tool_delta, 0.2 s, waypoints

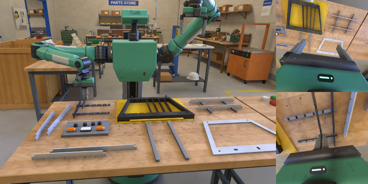R -315 432 1085, 0 100 0, -99 0 -11, 3. L 291 44 1067, 0 100 0, 99 0 11, 110. Base. Camera 509, 0 34 94, 100 -1 0

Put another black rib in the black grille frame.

R503455491500501500497 L499500500500500500500 B500500500
